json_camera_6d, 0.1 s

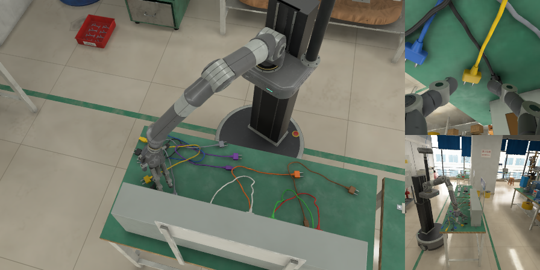R -256 182 1790, -22 69 69, 68 62 -40, 47, tips 0 -36 175, 30 122 159, 0 34 178, -30 125 157. Base. Camera 2471, -5 -49 -87
{"arm": {"position": [-0.256, 0.182, 1.790], "rotation": [0.703, -0.382, 0.599, 0.677, 0.617, -0.401], "gripper": 0.047, "thumb": [0.000, -0.036, 0.175], "index": [0.030, 0.122, 0.159], "middle": [0.000, 0.034, 0.178], "ring": [-0.030, 0.125, 0.157]}, "base": [0.000, 0.000, 0.000]}

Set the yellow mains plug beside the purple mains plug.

{"arm": {"position": [-0.261, 0.190, 1.801], "rotation": [0.700, -0.405, 0.588, 0.684, 0.617, -0.389], "gripper": 0.047, "thumb": [0.000, -0.036, 0.175], "index": [0.030, 0.125, 0.157], "middle": [0.000, 0.034, 0.178], "ring": [-0.030, 0.125, 0.157]}, "base": [0.000, 0.000, 0.000]}
